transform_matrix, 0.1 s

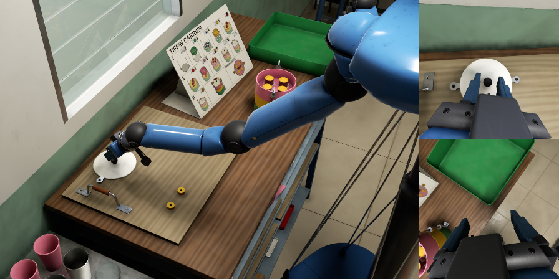R 548 -386 1077, 40 -15 -91, -34 -94 0, 94. L 684 572 924, 63 11 -77, 18 -98 0, 38. Base. Camera -475 1077 2122, 57 -46 -68, -62 -78 0
right matrix: 0.851 -0.343 0.397 0.548 -0.311 -0.939 -0.146 -0.386 0.423 0.001 -0.906 1.077; gripper: 0.094
left matrix: 0.755 0.181 0.630 0.684 0.140 -0.984 0.115 0.572 0.641 0.002 -0.768 0.924; gripper: 0.038
base: 0.000 0.000 0.000

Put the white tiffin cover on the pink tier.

right matrix: 0.851 -0.343 0.397 0.547 -0.311 -0.939 -0.146 -0.386 0.423 0.001 -0.906 1.077
left matrix: 0.755 0.181 0.630 0.685 0.140 -0.984 0.115 0.572 0.641 0.001 -0.768 0.923
